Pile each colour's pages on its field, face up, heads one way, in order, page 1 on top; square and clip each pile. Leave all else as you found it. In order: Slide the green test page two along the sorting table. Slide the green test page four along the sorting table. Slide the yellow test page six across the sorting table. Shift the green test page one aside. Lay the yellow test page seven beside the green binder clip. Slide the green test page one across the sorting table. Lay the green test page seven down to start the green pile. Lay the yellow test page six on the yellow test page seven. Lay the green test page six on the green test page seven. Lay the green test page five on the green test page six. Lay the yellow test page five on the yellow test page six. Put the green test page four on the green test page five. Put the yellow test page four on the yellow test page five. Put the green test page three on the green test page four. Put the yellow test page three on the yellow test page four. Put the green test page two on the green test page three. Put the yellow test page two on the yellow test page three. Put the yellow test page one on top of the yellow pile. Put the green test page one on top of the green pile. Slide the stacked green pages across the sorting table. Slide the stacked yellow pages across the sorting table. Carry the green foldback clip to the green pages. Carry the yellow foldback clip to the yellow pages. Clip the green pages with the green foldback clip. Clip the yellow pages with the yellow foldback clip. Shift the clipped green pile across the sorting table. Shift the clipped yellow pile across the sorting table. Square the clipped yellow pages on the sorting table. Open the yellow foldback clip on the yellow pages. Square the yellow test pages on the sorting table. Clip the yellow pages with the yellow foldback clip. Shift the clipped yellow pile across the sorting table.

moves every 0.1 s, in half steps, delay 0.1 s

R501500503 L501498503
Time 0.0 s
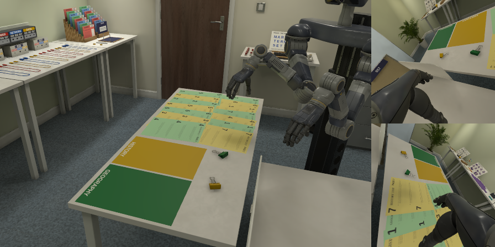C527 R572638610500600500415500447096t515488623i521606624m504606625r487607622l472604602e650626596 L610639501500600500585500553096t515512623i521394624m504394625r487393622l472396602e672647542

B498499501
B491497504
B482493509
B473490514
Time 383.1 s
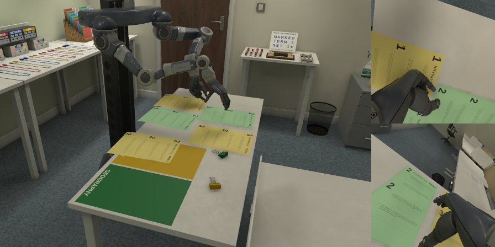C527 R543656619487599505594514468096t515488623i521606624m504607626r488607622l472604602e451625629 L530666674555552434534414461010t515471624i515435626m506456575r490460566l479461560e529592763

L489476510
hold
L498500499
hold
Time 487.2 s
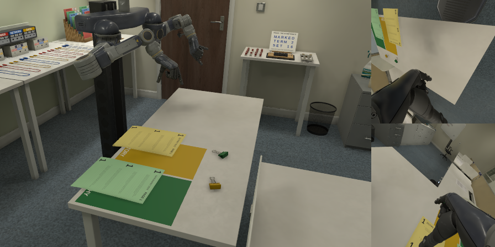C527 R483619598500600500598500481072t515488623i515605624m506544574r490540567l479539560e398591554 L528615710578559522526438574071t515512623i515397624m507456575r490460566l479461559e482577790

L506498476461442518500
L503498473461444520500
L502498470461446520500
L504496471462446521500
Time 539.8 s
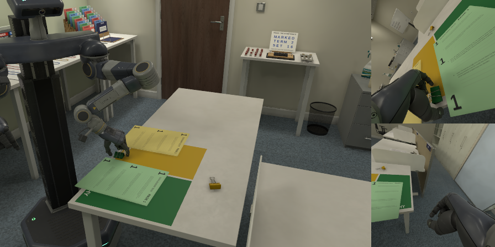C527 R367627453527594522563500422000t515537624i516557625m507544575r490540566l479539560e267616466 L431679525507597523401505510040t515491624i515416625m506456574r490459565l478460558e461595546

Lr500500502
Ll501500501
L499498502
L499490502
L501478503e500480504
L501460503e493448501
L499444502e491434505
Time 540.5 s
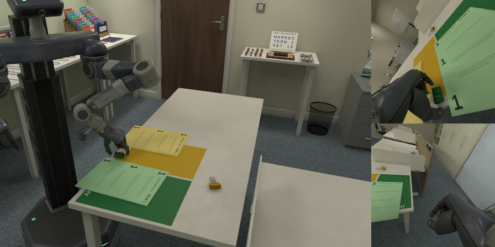C527 R367627453527594522563500422000t515537624i516557625m507544575r490540566l479539560e267616466 L431676525507597523401505510040t515491624i515416625m506456574r490459566l479461560e461593547

L499434502e494432515
L501434503e487426519
L501458503e488448512
L499486502
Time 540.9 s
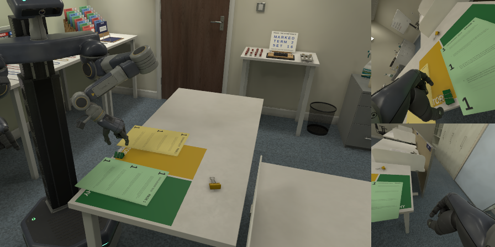C527 R367627453527594522563500422000t515537624i516557625m507544575r490540566l479539560e267616466 L431663525507597523401505510040t515491624i515416625m506456574r490459566l479461560e458577549

hold
hold
hold
hold
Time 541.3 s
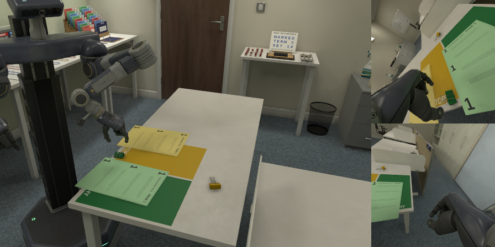C527 R367627453527594522563500422000t515537624i516557625m507544575r490540566l479539560e267616466 L431661525507597523401505510040t515491624i515416625m506456574r490459566l479461560e458575550

hold
B500500502
B502498508
B504496518
B506494527
B507493535
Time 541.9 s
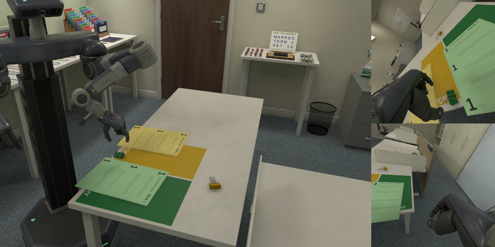C527 R370627453527594522565500424000t515537624i516557625m507544575r490540566l479539560e269616463 L432661526506597523400505507040t515491624i515416625m506456574r490459566l479461560e458575552

B509491543
B511489551
B513488558
B514487564
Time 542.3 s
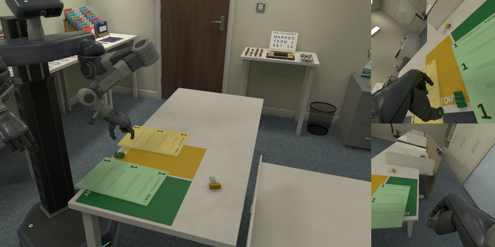C527 R385627452523594525574500433000t515537624i516557625m507544575r490540566l479539560e284616448 L436661533503597524400505494040t515491624i515416625m506456574r490459566l479461560e459575561

B515486569
B515485573
B516485576
B517485578
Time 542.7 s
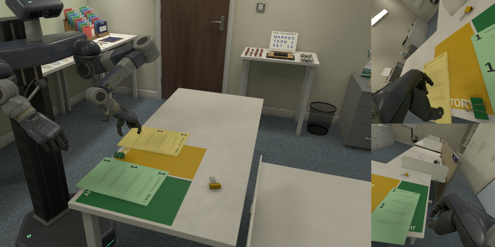C527 R408627454517594530587500450000t515537624i516557625m507544575r490540566l479539560e310616429 L442661543498597524404505473040t515491624i515416625m506456574r490459566l479461560e458575576

B518484579
B517484579
B517485578
B516485576
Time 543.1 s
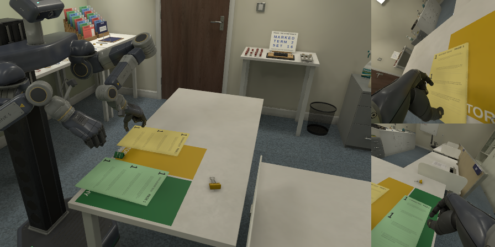C527 R434627462510594533596500472000t515537624i516557625m507544575r490540566l479539560e345616415 L445661558492597523413504451040t515491624i515416625m506456574r490459566l479461560e453575594

B515485572
B514486567
B514488562
B512489556
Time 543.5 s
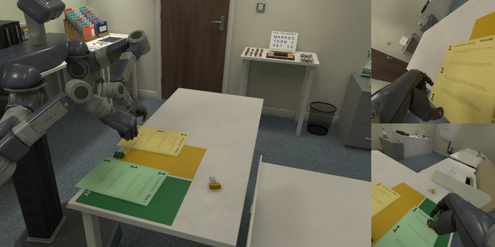C527 R456627476502594535600500495000t515537624i516557625m507544575r490540566l479539560e379616409 L444661571487597520426505433040t515491624i515416625m506456574r490459566l479461560e444575608

B510490549
B509491542
B507493534
B505495525
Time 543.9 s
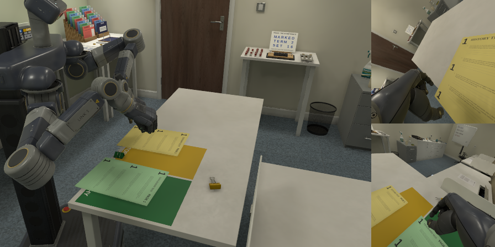C527 R468627488496594534599500510000t515537624i516557625m507544575r490540566l479539560e403616410 L443661580484597518438504422040t515491624i515416625m506456574r490459566l479461560e436575616

B503497515
B501498506
hold
hold
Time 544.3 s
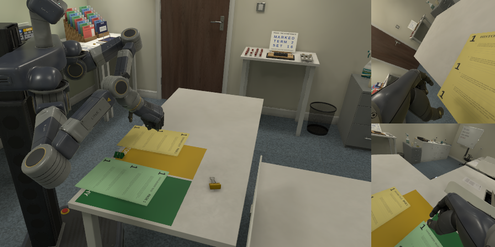C527 R472627492495594534599500516000t515537624i516557625m507544575r490540566l479539560e411616411 L442661583483597517442504419040t515491624i515416625m506456574r490459566l479461560e434575619

hold
hold
R536520494494502499500t500496500i499504500
R574540485487502499500t500488500i499512500
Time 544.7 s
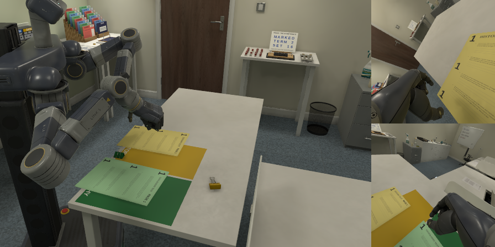C527 R472627492495594534599500515000t515537624i516557625m507544575r490540566l479539560e411616411 L442661583483597517442505419040t515491624i515416625m506456574r490459566l479461560e434575619

R589548482486502498500t500480500i499520500e541498516
R587548482484504497500t500477500i499522500e539496515
R587546482484504497500i500516500e542498519
R587546482484502497500e543500521
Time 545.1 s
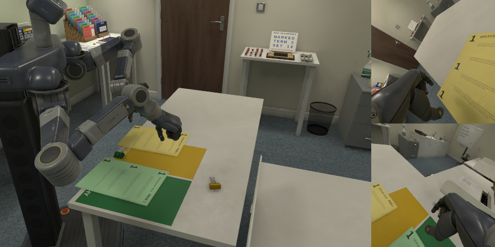C527 R490637488496597524599501513026t515519625i515575626m507544575r490540566l479539560e419616415 L442661583483597517442505419040t515491624i515416625m506456574r490459566l479461560e434575619

R587548482485502495500e545500527
R587548482485504495500e546502529
R587548482484504497500e547500532
R589548482484504497500e551498538
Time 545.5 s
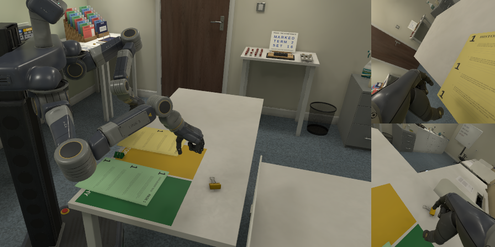C527 R510648483498599513599501512039t515510624i515583625m507544575r490540566l479539560e429616420 L442661583483597517442505419040t515491624i515416625m506456574r490459566l479461560e434575619

R589546482485504495500
R582544484486502496500
R548528491491502496500
R514508498
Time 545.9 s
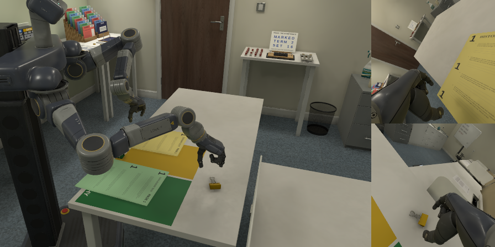C527 R529659479499600502600501510039t515510624i515583625m507544575r490540566l479539560e440616429 L442661583483597517442505419040t515491624i515416625m506456574r490459566l479461560e434575619

hold
R497496501500500500500
hold
hold
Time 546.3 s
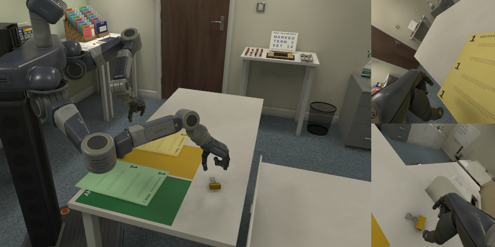C527 R531660478500600500600500509039t515510624i515583625m507544575r490540566l479539560e441616430 L441661583483597517442505419040t515491624i515416625m506456574r490459566l479461560e434575619

hold
hold
R497532497501496498500
R500564491501492498500e492534503
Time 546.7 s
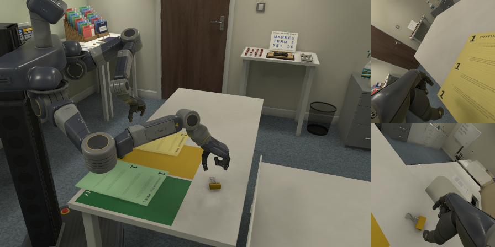C527 R532661478500600500600500509039t515510624i515583625m507544575r490540566l479539560e441616430 L442661583483597517442505419040t515491624i515416625m506456574r490459566l479461560e434575619

R501568492500494500500e492528503
R500554496500496500500
R498542499
R496534500
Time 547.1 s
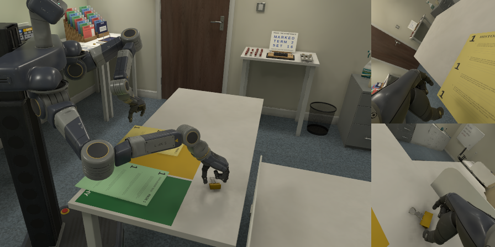C527 R532675477500600500599500514039t515510624i515583625m507544575r490540566l479539560e439623431 L442661583483597517442505419040t515491624i515416625m506456574r490459566l479461560e434575619

R497518501
hold
hold
hold
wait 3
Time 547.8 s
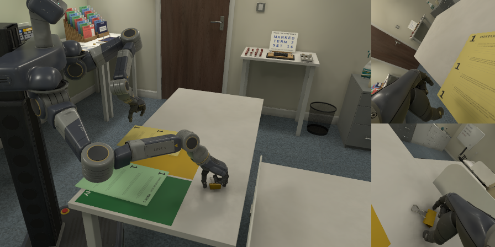C527 R532678477500600500599500514039t515510624i515583625m507544575r490540566l479539560e438625431 L442661583483597517442505419040t515491624i515416625m506456574r490459566l479461560e434575619

R498496499
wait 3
Rt500506500i500495500
hold
Ri500495500
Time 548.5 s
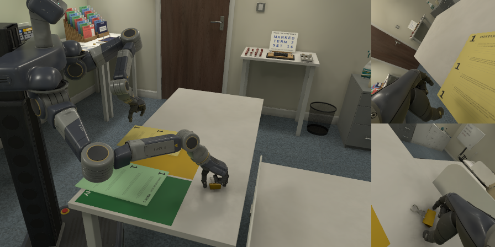C527 R532678476500600500599500514037t515511624i515583625m507544575r490540566l479539560e438625431 L442661583483597517442505419040t515491624i515416625m506456574r490459566l479461560e434575619

Rt500504500i500495500
Rt500503500i500495500
Rt500503500i500495500
Rt500504500i500495500
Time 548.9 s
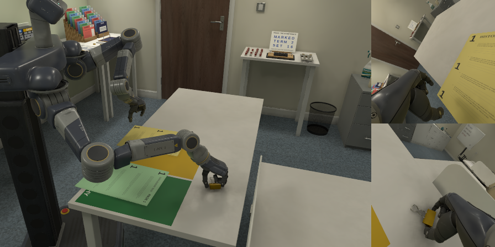C527 R532678476500600500599500514028t515517624i515576625m507544575r490540566l479539560e438625431 L442661583483597517442505419040t515491624i515416625m506456574r490459566l479461560e434575619

Rt501504500i500495500
Rt500504500i500495500
Rt501507499i501492499m500500499
Rt502522494i503478493m500500497r500500497l500500498
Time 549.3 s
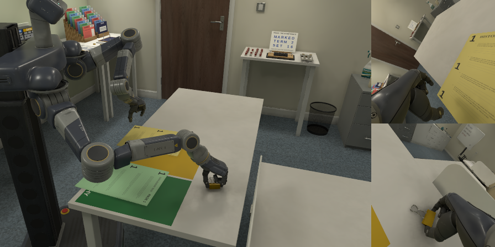C527 R532678476500600500599500514023t515520625i515571626m507544575r490540566l479539560e438625431 L442661583483597517442505419040t515491624i515416625m506456574r490459566l479461560e434575619

Rt503536487i505466486l501500497
Rt504539485i506464483m500500497r500500497
Rt504539484i505464483m500500497r500500497l501501497
Rt504531489i504470488m500500497r500500497
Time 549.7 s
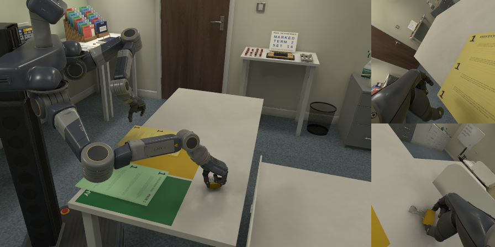C527 R532678476500600500599500514016t515524624i517567625m507544571r490540563l479539557e438625431 L442661583483597517442505419040t515491624i515416625m506456574r490459566l479461560e434575619

Rt503523494i503477493m500500497r500500497l500500498
Rt502519495i503481495m500500497r500500497l500500498
R497486501m500500497l500500498
R497464503m500500497r500501497l500501498
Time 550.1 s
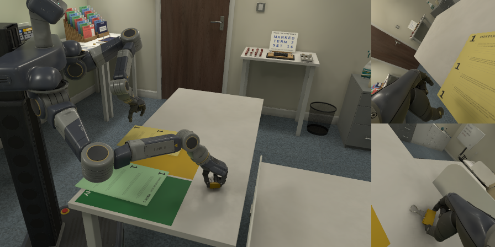C527 R532678476500600500599500514017t515524624i515568625m507544568r491540560l479539555e438625431 L442661583483597517442505419040t515491624i515416625m506456574r490459566l479461560e434575619

R497456503500494500500
R494468504500482500500m500501497l500501498
R492480503500474500500r499501499e498492495
R491488505500468500500e496492494
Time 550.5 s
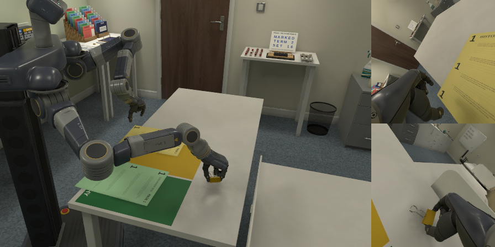C527 R531671477500600500598500520017t515523624i515567625m507544564r491541557l479540552e438623430 L442661583483597517442505419040t515491624i515416625m506456574r490459566l479461560e434575619

R490492507501466498500
R491494505501466498500r500501499l500501499
R489498504500464500500
R489498506500464500500
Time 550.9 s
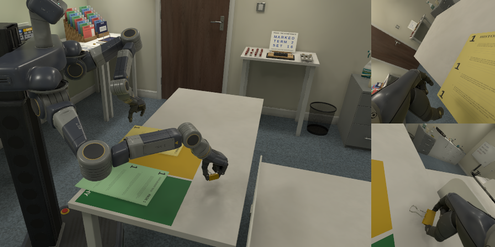C527 R530669478501600501590499544018t515523624i515567625m507545563r490541557l478541551e437622429 L442661583483597517442505419040t515491624i515416625m506456574r490459566l479461560e434575619

R490498507500466500500
R490498507500466500500
R490498507500464500500
R488498508500464500500e514496513
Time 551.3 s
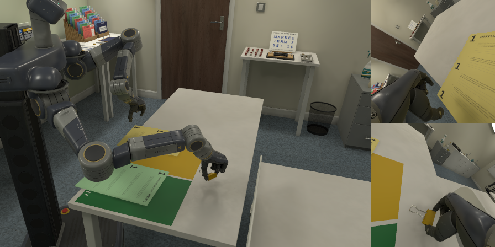C527 R528669479500600501575499566018t515523624i515567625m507545563r490542556l478542551e438624431 L442661583483597517442505419040t515491624i515416625m506456574r490459566l479461560e434575619

R489498506500466500500e514494513
R490498507498466499500e517496516
R490498507501464498500e518498519
R489496506501464498500e520496520
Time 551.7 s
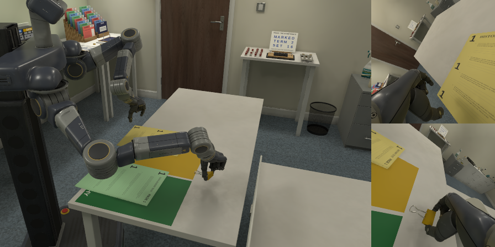C527 R526670480500600500555500584018t515523624i515567625m507545563r490542556l478542551e441623433 L442661583483597517442505419040t515491624i515416625m506456574r490459566l479461560e434575619

R489498506500466500500e521494522
R488500508500466500500e524490524
R489500506498464499500
R490502507498464499500
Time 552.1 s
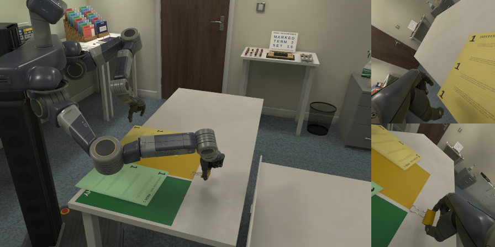C527 R524670481500600501530499595018t515523624i515567625m507545563r490542556l478542551e445622437 L442661583483597517442505419040t515491624i515416625m506456574r490459566l479461560e434575619

R490504507500468500500
R491508505500472500500t500520495r500501500
R492514503500482500500
R494518504500492500500
